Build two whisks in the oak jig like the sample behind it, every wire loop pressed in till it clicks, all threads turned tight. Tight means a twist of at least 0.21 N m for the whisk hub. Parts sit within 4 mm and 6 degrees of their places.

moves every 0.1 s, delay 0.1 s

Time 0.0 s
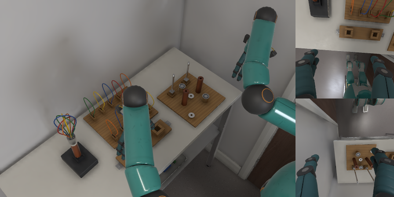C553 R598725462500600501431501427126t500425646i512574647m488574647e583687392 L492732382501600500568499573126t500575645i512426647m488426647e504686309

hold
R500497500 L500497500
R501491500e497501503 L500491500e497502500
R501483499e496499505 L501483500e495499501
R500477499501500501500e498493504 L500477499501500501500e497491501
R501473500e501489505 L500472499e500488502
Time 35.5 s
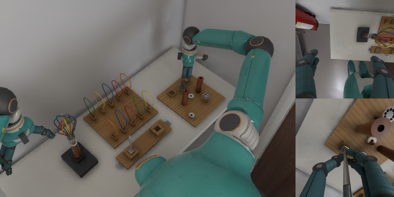C553 R545770490500600499496499400000t500493645i512511647m488503645e594684441 L417700355499600500570500572126t500575645i512426647m488426647e406660283

R500483500
R500479500
R500480500
R500485500
R500492500
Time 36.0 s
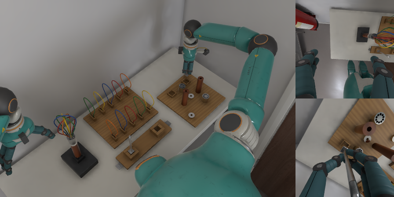C553 R545761490500600500496500400000t500493645i512510647m488503645e596681440 L417700355499600500570500572126t500575645i512426647m488426647e406660283

R500496500
hold
hold
hold
R495498490500501500500
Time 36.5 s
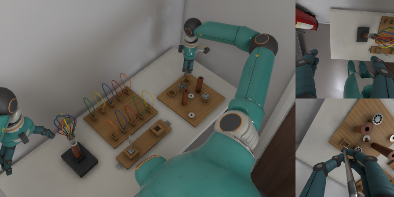C553 R545760490500600499496499400000t500493645i512510647m488503645e596680440 L417700355499600500570500572126t500575645i512426647m488426647e406660283

R489496479
R483496468499501500500
R479498460498502500500
R477499457498503500500
R477499456498503500500e498495500
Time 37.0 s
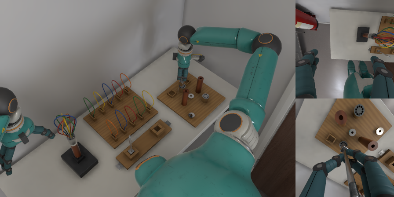C553 R536759473500600498493498400000t500493645i512510647m488503645e598678439 L417700355499600500570500572126t500575645i512426647m488426647e406660283

R477499455498502500500e496495501
R476499455498502500500
R477500455497502500500
R476499455497502500500t500506498i500491496
R477499456498502500500
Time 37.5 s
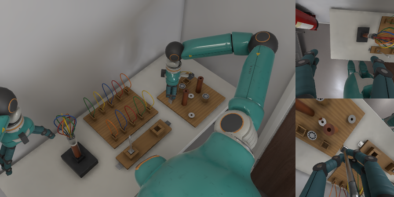C553 R523758448500600495489495401000t500493645i512510647m488503645e593678440 L417700355499600500570500572126t500575645i512426647m488426647e406660283

R476499456498502501500
R478499458498503500500
R480499462498502500500
R484501469498502500500e481502506
R488504477
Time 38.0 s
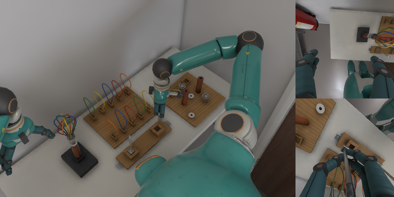C553 R511759426500600492484492402000t500493645i512510647m488503645e583681444 L416700355499600500570500572126t500575645i512426647m488426647e406660283

R493506486
R497507495
hold
hold
hold
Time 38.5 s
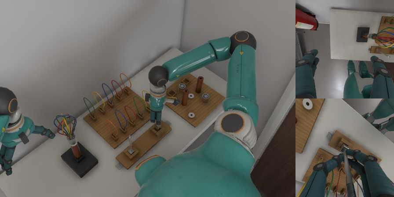C553 R510761423500600492484492402000t500493645i512510647m488503645e580682445 L417700355499600500570500572126t500575645i512426647m488426647e406660283

R500500500
hold
hold
hold
R500504499500499500500
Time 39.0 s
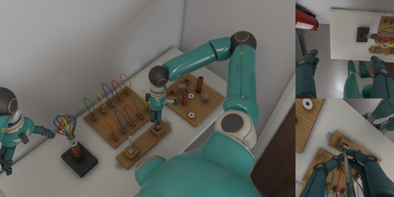C553 R510761423500600492484492402000t500493645i512510647m488503645e580682445 L417700355499600500570500572126t500575645i512426647m488426647e406660283

R500507499501498500500
R500506499
R500504499
R500503500
R500503500
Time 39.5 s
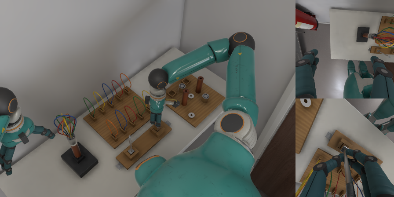C553 R510764423500600492486493401000t500493645i512510647m488503645e579684446 L417700355499600500570500572126t500575645i512426647m488426647e406660283

R500503500
R500502500
R500501500
hold
hold
hold
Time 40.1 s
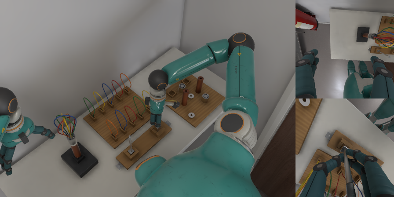C553 R510765423500600493486493401000t500493645i512510647m488503645e579684446 L417700355499600500570500572126t500575645i512426647m488426647e406660283

R500505500
R500510500
R500511500
R500509500
R500505500
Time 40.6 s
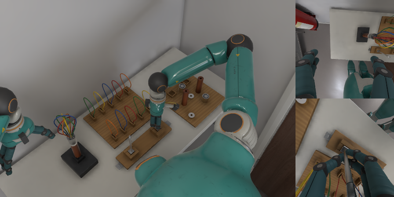C553 R510769423500600493486493401000t500493645i512510647m488503645e578686446 L417700355499600500570500572126t500575645i512426647m488426647e406660283

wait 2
Rt500505498i500493497
Rt500502499i500497499m500499500
Rt500499500i500501500m500501500
Rt500498500i500502500m500502500
Rt500496500i500503500m500504500
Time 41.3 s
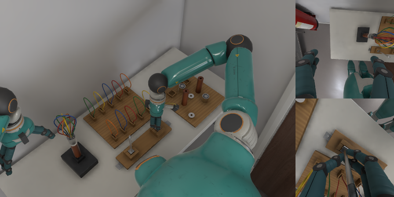C553 R510770423500600493486493401000t500492645i512512647m488504645e578687446 L417700355499600500570500572126t500575645i512426647m488426647e406660283

Rt500496500i500504500m500505500
Rt500487500i500511500m500514501
R500500500t500480500i500518500m500522501
Ri500514500m500520501
hold
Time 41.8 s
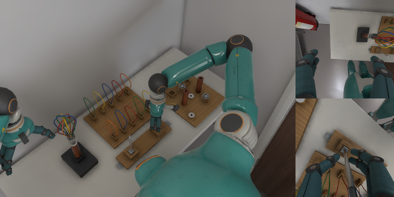C553 R510770423500600493486493401036t500473646i512528647m488524646e578687446 L417700355499600500570500572126t500575645i512426647m488426647e406660283

Rt500496500
hold
Rm500501500
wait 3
R500498500
R500488500
R500476500
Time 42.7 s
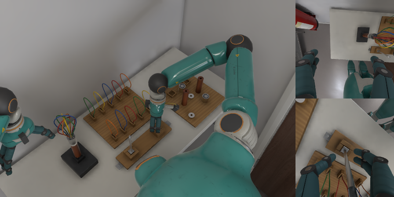C553 R510769423500600493486493401044t500469645i512530647m488530646e578686446 L417700355499600500570500572126t500575645i512426647m488426647e406660283

R500463500
R501454500
R501450501e508475494
R504453503500500500500
R515471516501500500500
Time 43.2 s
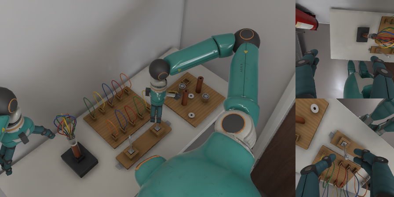C553 R510746423500600493486493401044t500469645i512530647m488530646e583674443 L417700355499600500570500572126t500575645i512426647m488426647e406660283

R528490530502500499500
R534504537
R534510537502500500500
R533515536503500500500
R532518535
